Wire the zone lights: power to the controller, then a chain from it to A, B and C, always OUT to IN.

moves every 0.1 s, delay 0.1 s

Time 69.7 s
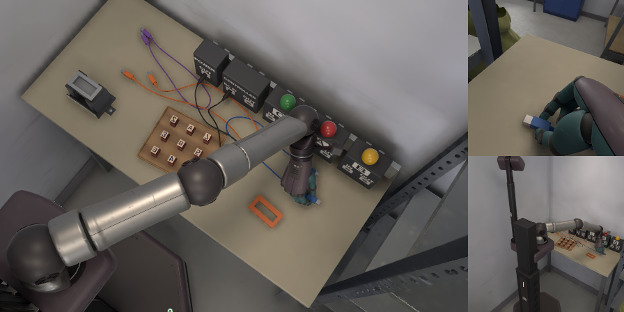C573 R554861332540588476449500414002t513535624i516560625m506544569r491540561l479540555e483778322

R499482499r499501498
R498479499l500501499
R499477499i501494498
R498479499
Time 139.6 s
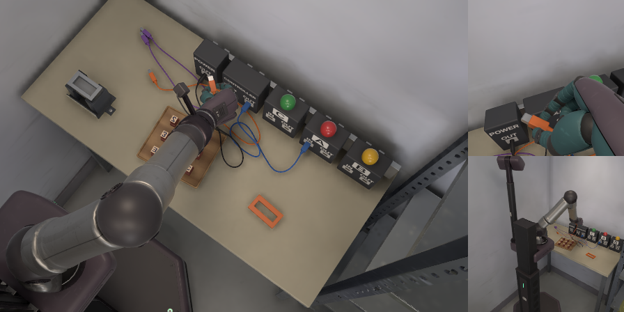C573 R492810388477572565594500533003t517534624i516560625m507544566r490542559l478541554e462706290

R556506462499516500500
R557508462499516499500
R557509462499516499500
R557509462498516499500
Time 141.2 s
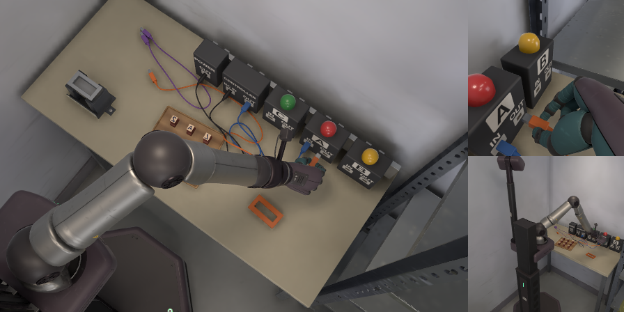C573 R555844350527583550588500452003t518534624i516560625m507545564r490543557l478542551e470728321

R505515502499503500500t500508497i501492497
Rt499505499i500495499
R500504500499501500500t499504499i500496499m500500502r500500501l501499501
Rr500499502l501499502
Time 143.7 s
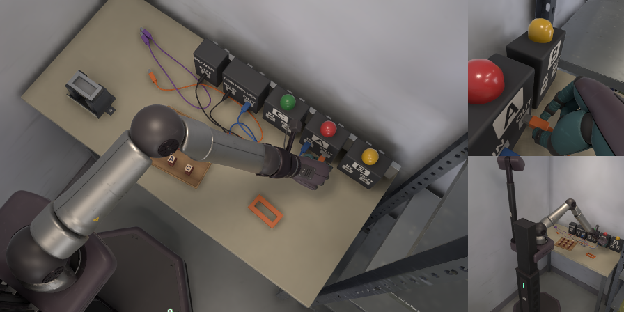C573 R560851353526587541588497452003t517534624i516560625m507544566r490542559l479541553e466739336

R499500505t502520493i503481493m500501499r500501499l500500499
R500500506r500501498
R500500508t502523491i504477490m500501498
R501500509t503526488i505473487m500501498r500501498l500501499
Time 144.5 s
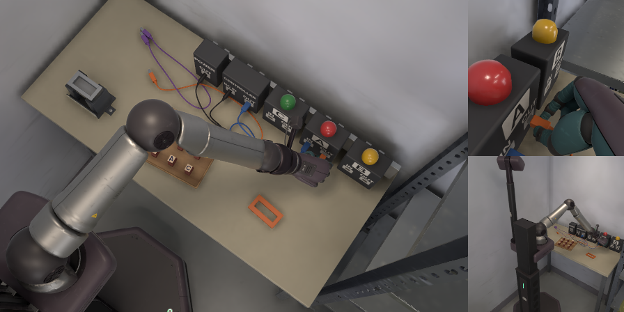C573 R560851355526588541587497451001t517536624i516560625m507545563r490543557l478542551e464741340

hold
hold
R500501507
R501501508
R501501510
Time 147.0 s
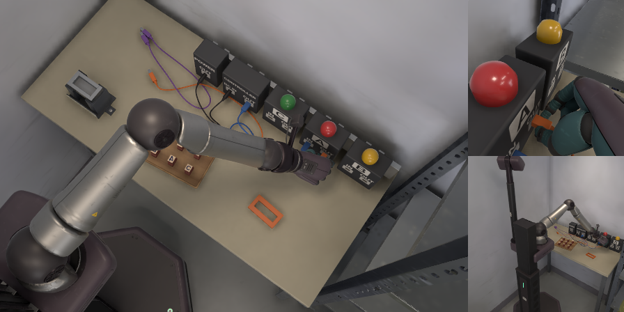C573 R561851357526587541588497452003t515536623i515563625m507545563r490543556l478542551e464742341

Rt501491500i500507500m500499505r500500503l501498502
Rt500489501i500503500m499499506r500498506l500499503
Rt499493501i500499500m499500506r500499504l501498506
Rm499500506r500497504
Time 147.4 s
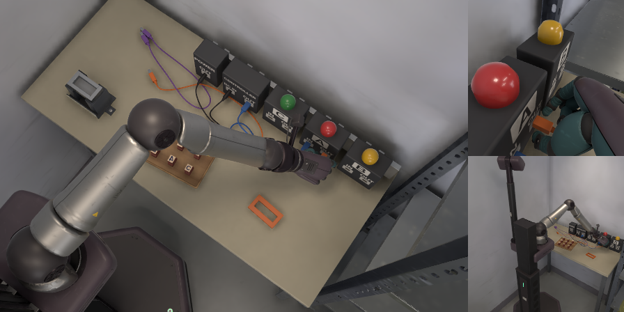C573 R561851357526587541588497452015t516527624i515570625m506544568r490542561l478540554e464742341

Rm500500502r500498504l500500503
Rm500500502l500500502
Rm500500502l500500502
R499499499r500501501
R498497497m500500502
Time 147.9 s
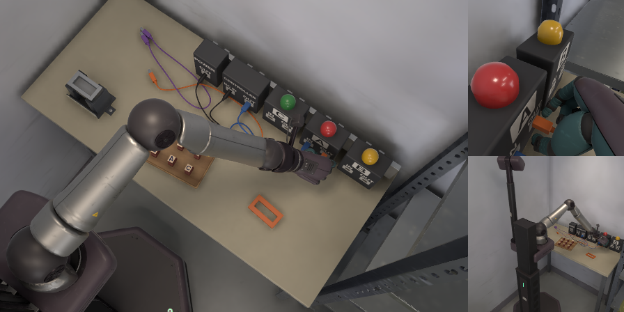C573 R561851357526587541588497452015t515526624i515568625m506544571r490540565l478539559e464742340

R497493495m500500502
R494487490
R490481486
R483476487500498499500
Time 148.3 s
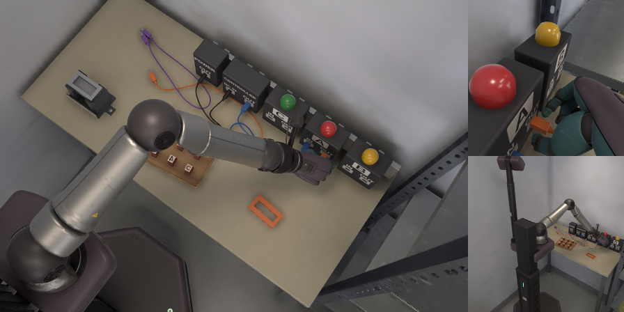C573 R560849356526587541588497452015t515526624i515568625m506544574r490540566l479539559e464740339

R474476491500496500500
R464481502501492500500
R455488513501490500500
R447496524502487500500
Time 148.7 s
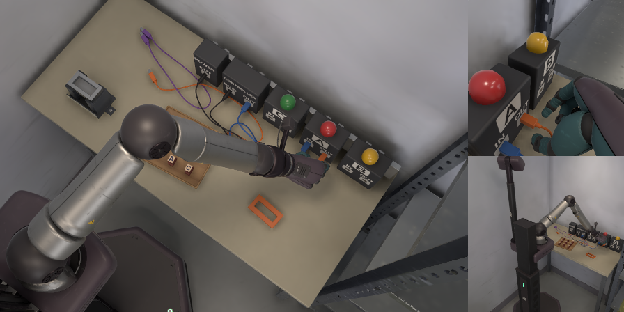C573 R554842353525587542589497455014t515526624i515568625m506544574r490540566l479539559e463729331

R442501532502485500500
R439504535502484500500
R438505537502484500500
R438506537502484500500
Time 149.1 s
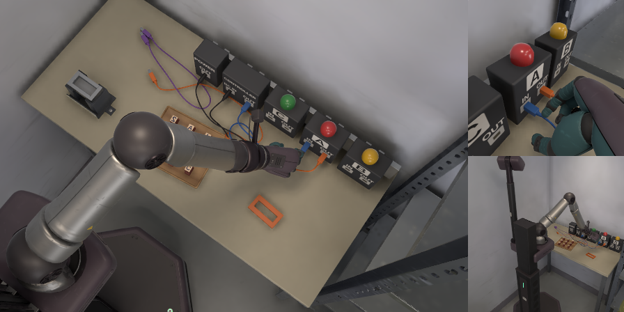C573 R536842362518587547595497469014t515526624i515568625m506544574r490540566l479539559e462722326

R438506537502484500500
R438506536502484501500
R438506536502484501500
R439506536502484501500
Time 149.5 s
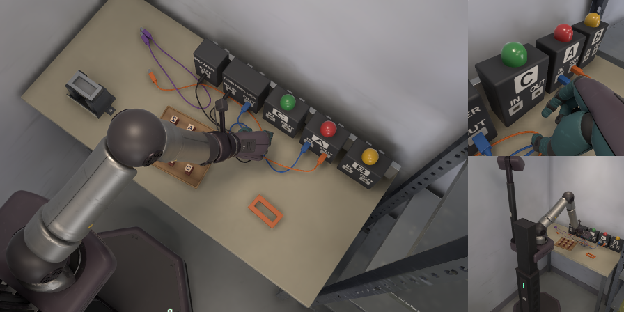C573 R515844374509586551599497486014t515526624i515568625m506544574r490540566l479539559e460720327

R439506537501484501500
R439507537501484501500
R438507537501484501500
R439506536502484501500
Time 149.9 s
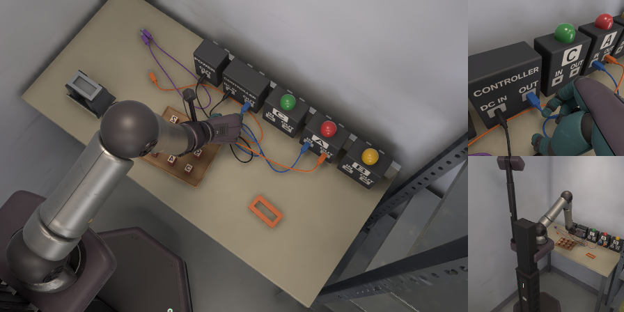C573 R495846386499585553600499504014t515526624i515568625m506544574r490540566l479539559e457721331

R439506537502484501500
R439506536502484501500
R438506537502484501500
R439506537502484501500
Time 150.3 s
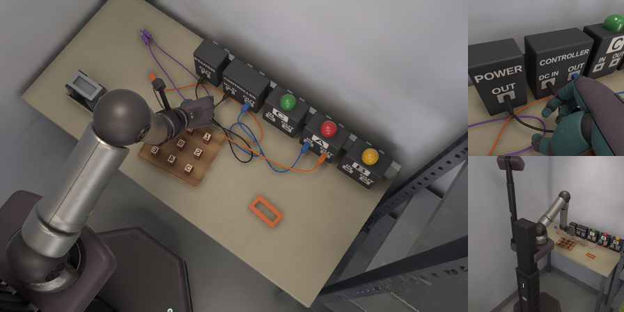C573 R475848399489584553598499522014t515526624i515568625m506544574r490540566l479539559e453723338

R440506537502484501500
R444506533501485501500
R450505529501487501500
R462503522501490501500
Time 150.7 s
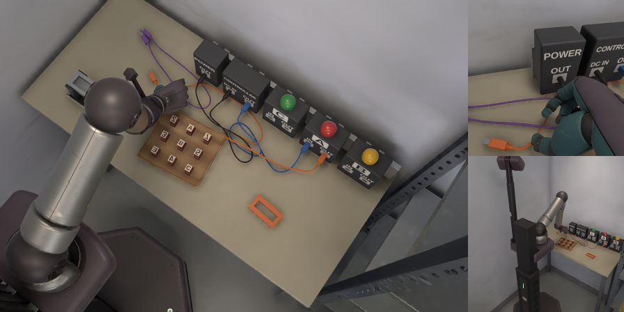C573 R455851411479583551592500538014t515526624i515568625m506544574r490540566l479539559e448726344

R473502515501493501500
R485500508
R493499503500498500500
R498499500
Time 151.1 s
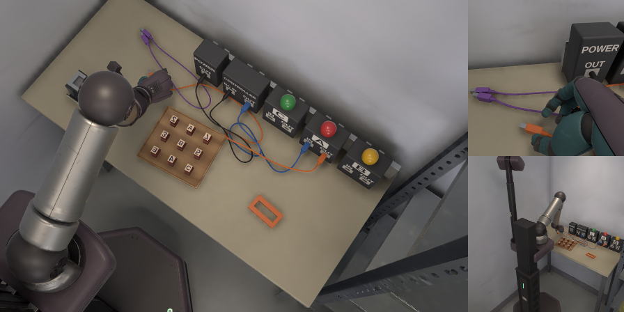C573 R445852417473583550588500547014t515526624i515568625m506544574r490540566l479539559e444728348

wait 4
R501499499
hold
hold
R499503498503500496500t500504500i500496500
R497506499505500491500
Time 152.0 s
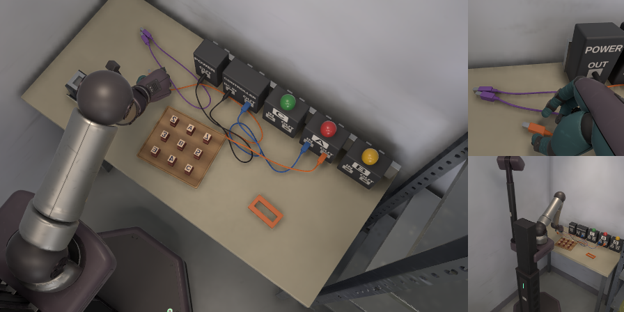C573 R444852417473583549588500548014t515526624i515568625m506544574r490540566l479539559e444728348

R495511499508500486500t500504500i500495500
R494512499509500483500t500504500i500496500
R493512499509500483500t500501500i500498500
R494511498508500484500t501505499i501494499m500500498r500500499l500500499
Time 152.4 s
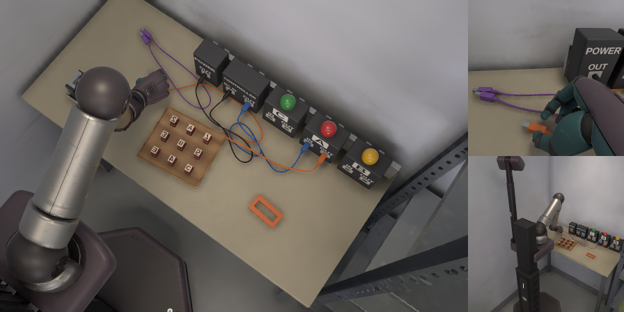C573 R443854417484582555587486547007t515531624i515563625m506544574r490540566l479539559e441734353

R495511499507500487500t500501500i500498500m500499500r500500501l501500500
R498511498505500491500t500505499i500494499m500500499r500500499l500500499
R500510499t500499500i500499500m500500501r500500501l500500501
R501508499i500502500
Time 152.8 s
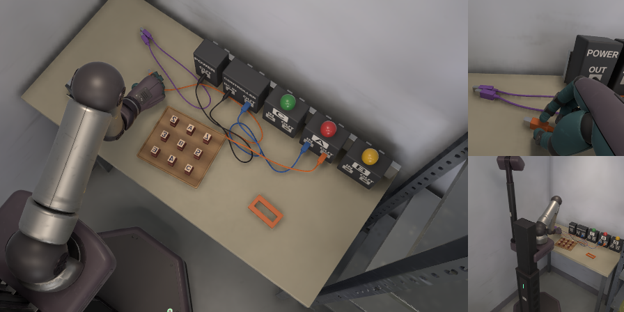C573 R442858418496579561583469545002t515534624i516558625m506543574r490540566l479539559e437742359

R502506500i499504501
R504506501t500499501i499505501
R506505502i499506502
R508506503498500502500
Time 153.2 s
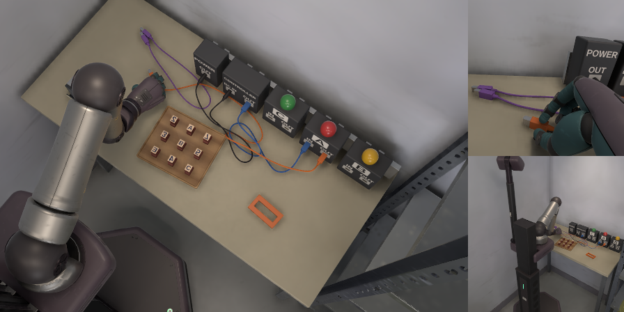C573 R443859418498578563583466545002t515533624i516557624m506544574r490540566l478539560e437745360

R508505503498500504500i499504501
R507502503497500506500
R507501502496500508500t499500500i499499500
R508501503494500510500t498499500i499498500
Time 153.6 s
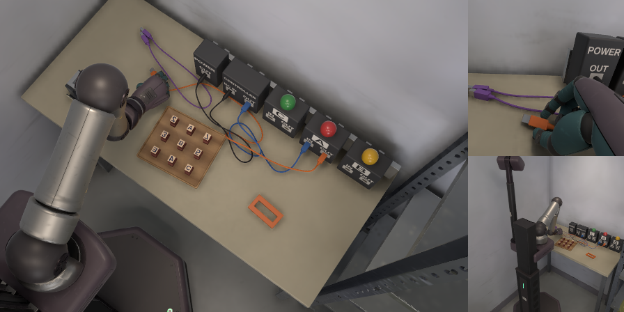C573 R445860419496579562584469545005t517534624i515564626m506544574r490540566l478539560e438744360

R508501503493500513500i500498499
R508501503492500515500t497499500i500497499
R508501503492500515500
R508501502492499514500t496500500i500498500
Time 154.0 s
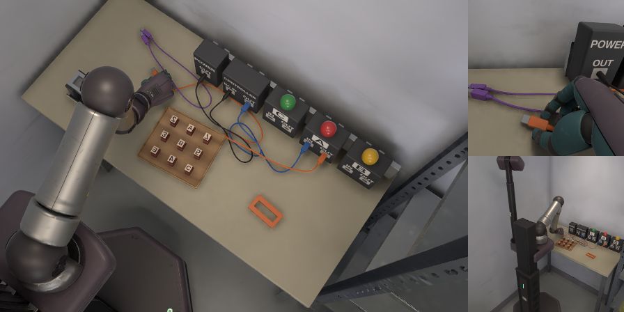C573 R447861420486581556587483547005t517533624i515562626m506544574r490540566l478539560e443741356

R507501502494499511500
R506500501496500507500t497500500i501494500
R505500500498500504500t499501500i501494500
R504500500
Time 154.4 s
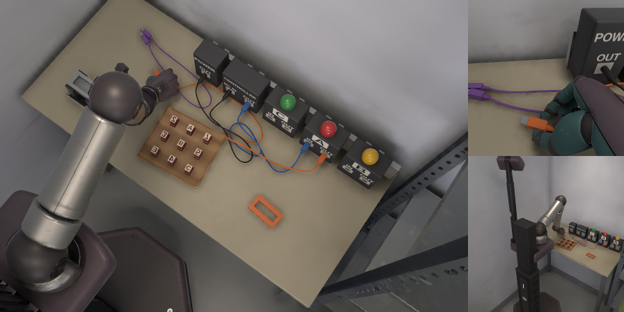C573 R449861421474583550588498548006t516531625i515560626m506544574r490540566l478539560e447738352

Rt499507498i500496498r500500499l500500499
R501498500t499513497i501493497m500500497r500500497l501500498
R500497499t500516495i502490496l501500497
R500495499t500514496i502489496m500500497r500500497
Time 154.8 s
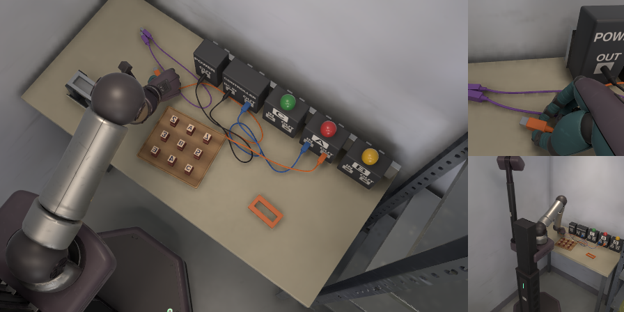C573 R450861422473583549588500548004t516532625i516558626m506544574r490540565l479539559e448738352

R500491499t500509497i501492497m500500497r500500497l501500497
R500487499t500505499i501494498m500500497
R500482499i501494498m500500497r499500497l500500498
R500479499m500500497r499501498l500501498
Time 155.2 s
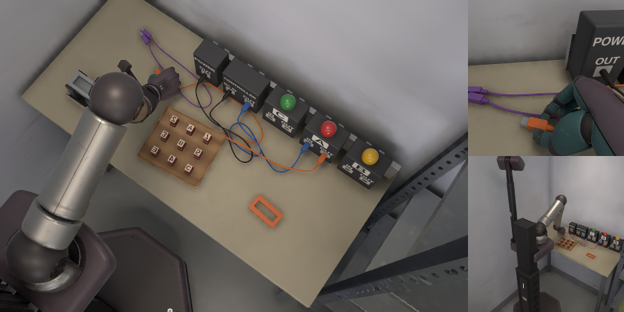C573 R450859422473583549588500548003t516533624i516559626m506544570r491540561l479539555e447736351

R500478499
R500480498
R500484498
R500489499
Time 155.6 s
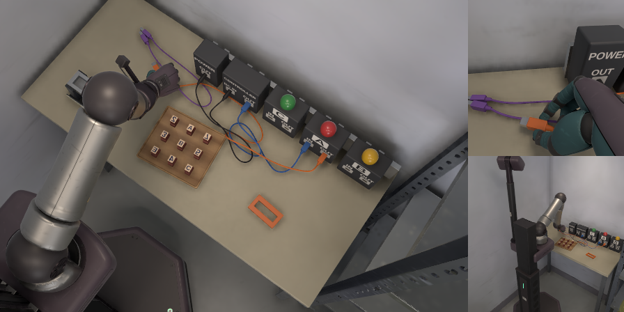C573 R450853422473583549588500548004t515532625i516558626m506544567r490541559l479540554e445730349

R500494499
hold
hold
hold
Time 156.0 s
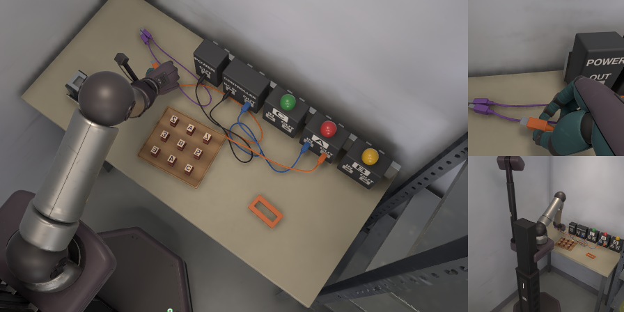C573 R449850422473583549588500548004t515532625i516558626m506544567r490541559l479541554e445728348

R498494497500501500500t501506498i500495498
R496487495501502500500
R491475491501504501500
R486465488502507501500
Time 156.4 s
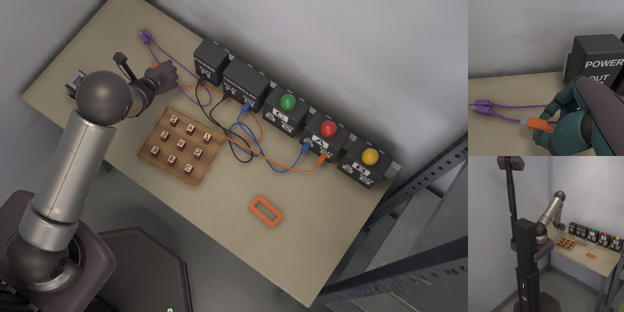C573 R449848421474583550588500547004t516533624i516559625m506544567r490541559l479541554e444726347

R481452485503509501500
R478445482503510501500
R483442479504511502500t502507498i501493498
R491444476504511502500t502508498i501492498m500500499r500501499l500500499
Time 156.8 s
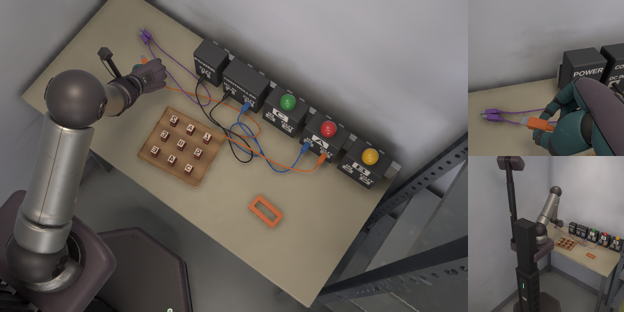C573 R443833417478581555592500538004t516533624i516559625m506544567r490541559l479541554e435715342

R506449473504511502500t501509498i501491498m500501498r500501498l500501499
R520454470503511501500t501510497i502490497m500500497l500501498
R532458467503512501500t500509498m500501497r500501498
R540461465503512501500t500505499i501494498m500500499
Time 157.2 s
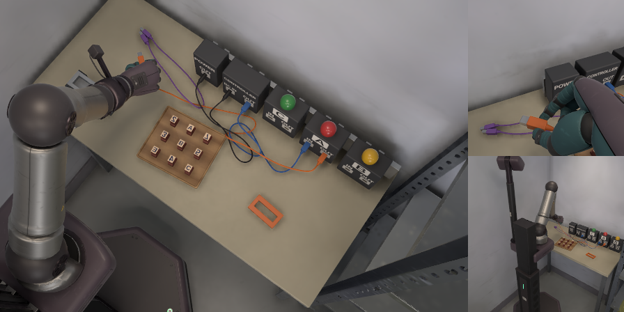C573 R445816409484578560597500526003t517533624i516558626m506545564r490542558l478541552e427701330

R545464464504512501500m500500501r500500501l500500501
R547469464504512501500m500499502l500499501
R548480464503513501500m500499502l501499502
R549493465503514500500
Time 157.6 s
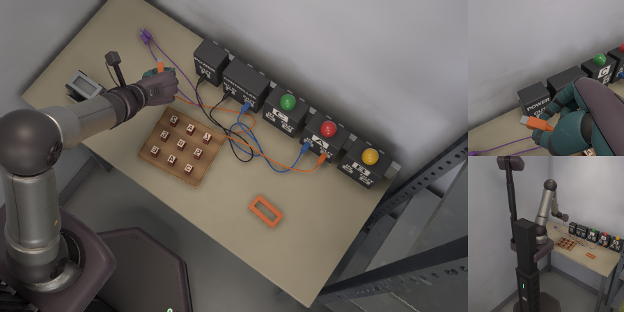C573 R460805398491575565599500513004t516532625i516558626m507544565r490542558l478541553e424694316

R551507466503515500500
R553518467503515500500
R556522466502515501500
R558520466502514501500
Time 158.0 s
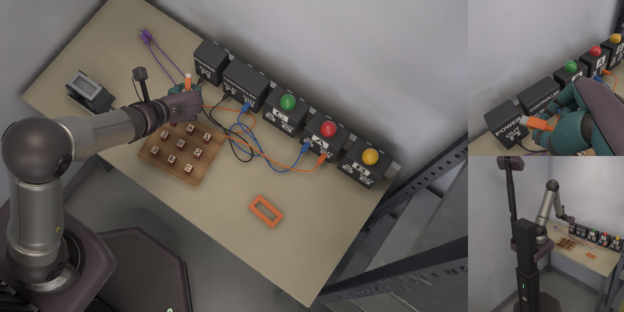C573 R477807387502573568600501497004t516532625i516558626m507544566r490542559l479541554e429694313

R560515464501513501500
R562509464501512500500
R563506463501511500500
R563504463501510500500
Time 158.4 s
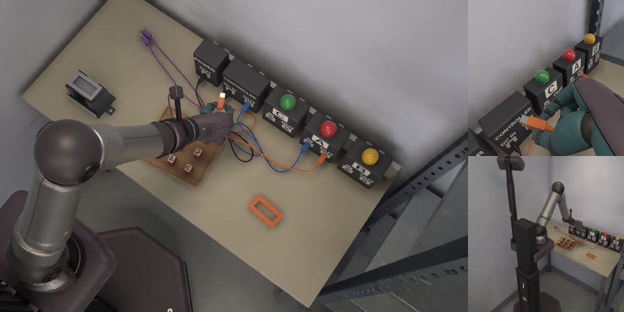C573 R497812377511572568598502482004t516532625i516558626m507544566r490542559l479541554e439698313

R563504463500510500500
R564504463500510500500
R563505463500510501500
R564505463500509501500
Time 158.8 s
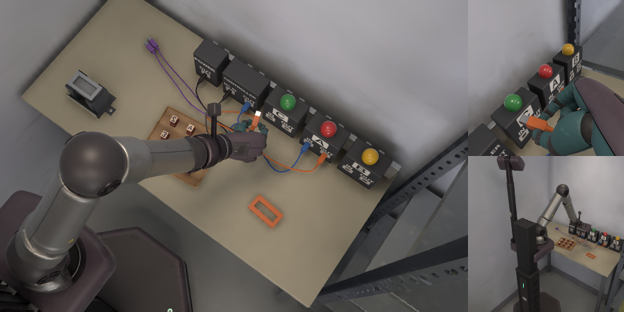C573 R518814365518572567596502472004t516532625i516558626m507544566r490542559l479541554e448701310

R563505463500509501500
R563506464499509500500
R562508464499509500500
R560511466499509500500
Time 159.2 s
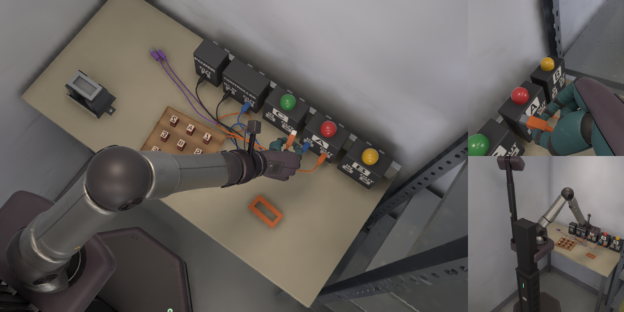C573 R539816354524572565592503462004t517532625i516558626m507544566r490542559l479541554e457706305

R555520469499510501500
R549530472498511502500
R541542476497512502500t501508498m500500501
R535551480496512502500t501509498i501492498m500501500l500500499
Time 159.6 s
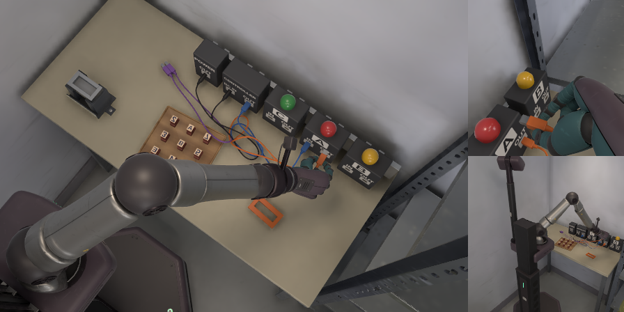C573 R557823344530574561588504452004t517532625i516558626m507544566r490542559l479541554e466714305

R530556485496511502500t500510497i501491497m500501499r500501499l500501499
R526555488497510502500t500510497i502490497m500501498r500501498l500501498
R521548493498508502500t500511497i502488496m500500498
R516539496498506501500t500512496m500500498
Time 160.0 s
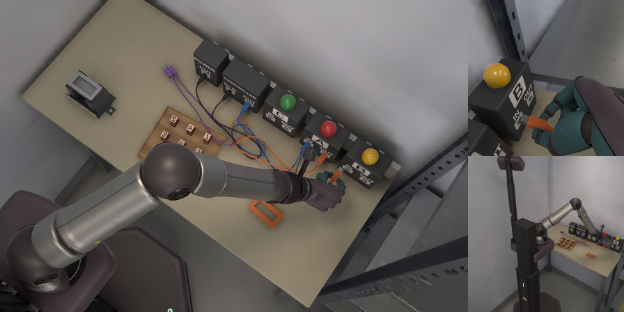C573 R568841339534577554581505442003t517533625i516559626m507545565r490543557l478541552e474729314

R510527500r500500499
R506517501499502500500t500508497i501492497
Rt500505498i501494498m500500501
R500503500m500500502r500500501l500499501
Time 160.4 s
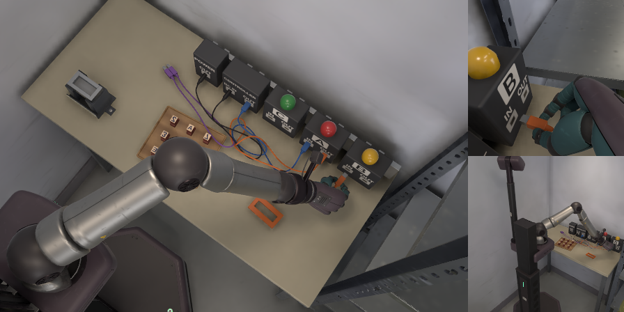C573 R572850339536578551579505438004t517533624i516558626m507545563r490543556l478542551e477740321

Rr500499502l500499502
Rm500499502
hold
hold
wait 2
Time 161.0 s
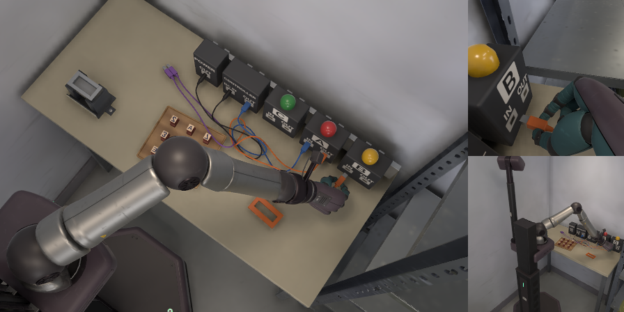C573 R572851339536578551579504438004t517533624i516558626m507544566r490542558l478541553e477741321

R498499500
hold
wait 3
R500499501498498499500
R501499503496497498500
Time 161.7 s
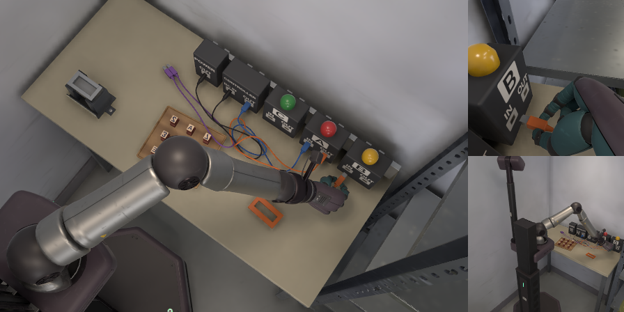C573 R571851339536578551579504438004t517533624i516558626m507544566r490542558l478541553e477741322

R502499505494495496500
R503499507492494495500t499506499m500500501r500500501l501500501
R503499507493495496500
R503499507
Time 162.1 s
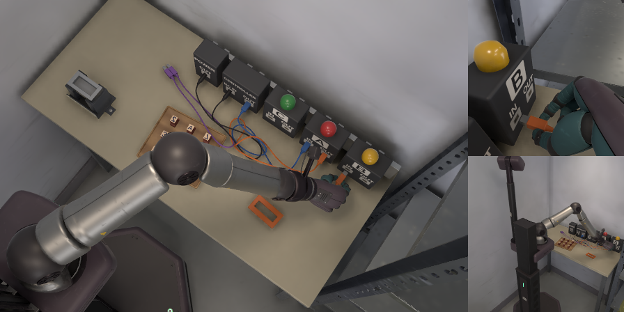C573 R572851341536580548582497443004t517532624i516558626m507544566r490542559l479540554e476742324

R503499505498498498500
hold
R501499501
R500499501500500500500
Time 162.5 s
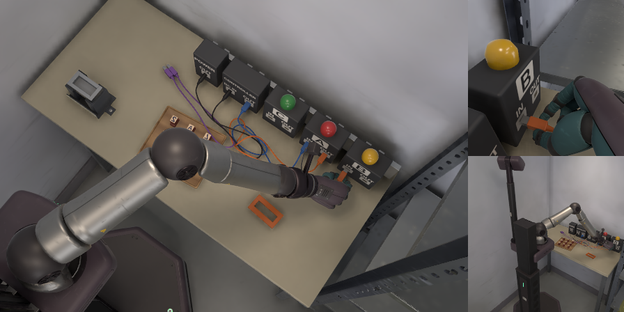C573 R573851342537581546583494445004t516532625i516558626m507544567r490542559l479541554e475744327

Rt501507498
Rt501508498i501493498m500501499l500500499
Rt501509497i501491497m500501498r499501498
Rt502510498i502490497l500501498
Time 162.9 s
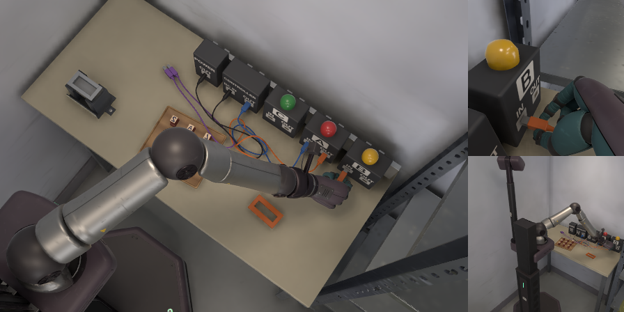C573 R573851342537581546583494445004t515533624i516559626m507544566r490542559l479541554e475744327

Rt502511497i502489496m500500498r500501498
R500499501501500500500t503521492i504478491m500500499
R500499502501500501500t505534483i507466481
R500499504502500503500t506541477i509460474
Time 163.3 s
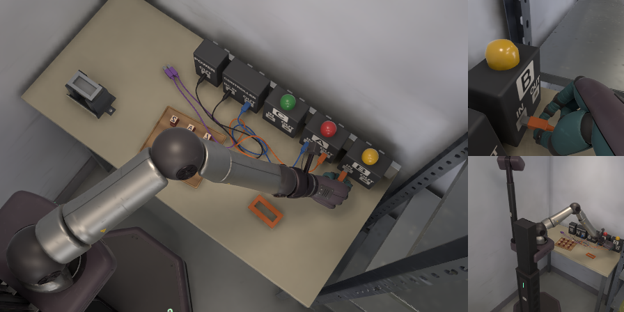C573 R573851342536581546583494445002t515534624i516558626m507545564r490543557l478541552e475744327

R500499507503500503500i509459474m500500499l500500499
R500499509503500503500r499500499
R500499510t508538479
R501499511i510457473m500500499
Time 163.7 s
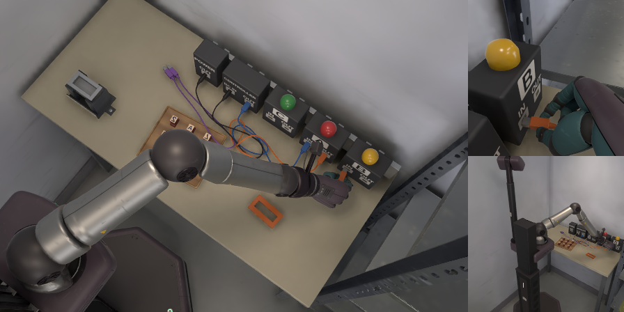C573 R573851343534581548583498444000t512538623i515560626m507545564r490543557l478541551e476744326

R501499511
R501499512
Rt512535481i510456472r500501499
hold
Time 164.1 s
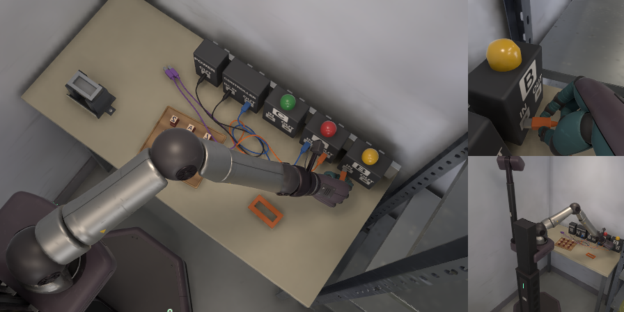C573 R574851343534581548583499444000t510540622i515562626m507545563r489543556l478541551e475744327

Rt514532482i511454471
hold
Rt510534480i510455473
Rt509531483i509457476
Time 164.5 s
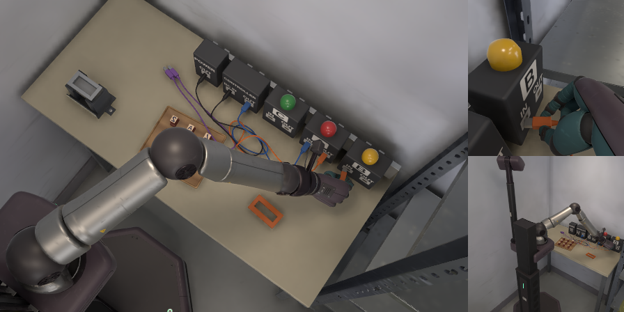C573 R574851344534581548583499444000t510541622i515563626m507545563r490543556l478541551e475745328

R499498508t508524489i507463483
R498499502t512516494i505469487
R497500498t515512497i504474490
R497500490t519511498i501485494
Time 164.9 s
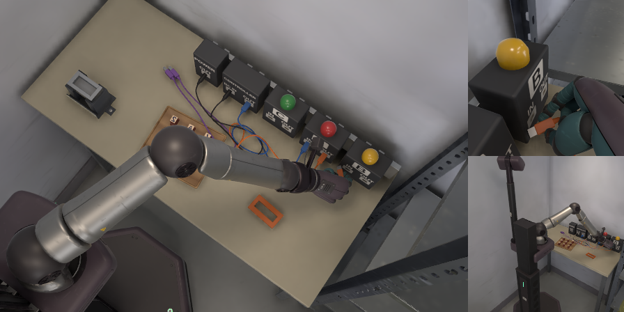C573 R574851346533581548583499444000t501540621i518556625m507545563r490543556l478541551e475745328

R496499487t520508499i500492497
R496498486t516505500i500497499
R496499489t509506499
R497499490t502507498m500500501r500499501l501500501
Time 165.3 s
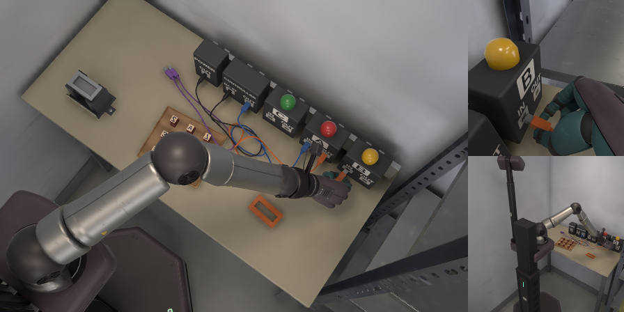C573 R573851342533581549583499444003t517534624i516560626m507545563r490543556l478541551e476743324

Rt499507498m500500502r500499502
Rt498507498i501494498l501499502
Rm499500502
Rt499506498r500500501
